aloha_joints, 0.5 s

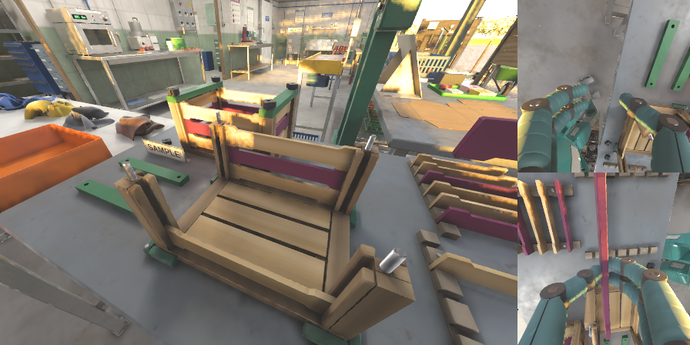R joints 69 110 -62 134 -73 76 68, 284 -358 225, -9 6 -99, -88 46 11, 1, tips 0 -9 144, 12 10 146, -12 10 147. L joints 101 106 -87 138 -78 78 30, 298 329 252, 0 0 -100, 93 -36 0, 39, tips 0 29 145, 12 -27 146, -12 -28 147. Torso joints 470. Base. Head -5 38. Camera 193 -8 293, 78 -7 -62, -9 -100 0
[1.758, 1.856, -1.517, 2.416, -1.357, 1.370, 0.532, 0.31, 0.000, 0.029, 0.145, 0.012, -0.027, 0.146, -0.012, -0.028, 0.147, 1.206, 1.921, -1.090, 2.333, -1.279, 1.320, 1.193, 0.01, 0.000, -0.009, 0.144, 0.012, 0.010, 0.146, -0.012, 0.010, 0.147, 0.470, 0.000, 0.000, 0.000, -0.088, 0.664]

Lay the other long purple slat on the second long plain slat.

[1.756, 1.854, -1.519, 2.413, -1.358, 1.368, 0.530, 0.31, 0.000, 0.029, 0.145, 0.012, -0.028, 0.146, -0.012, -0.028, 0.147, 1.406, 1.572, -1.116, 2.356, -1.326, 1.445, 1.580, 0.00, 0.000, 0.020, 0.126, 0.012, -0.014, 0.133, -0.012, -0.016, 0.133, 0.471, 0.000, 0.000, 0.000, -0.087, 0.664]
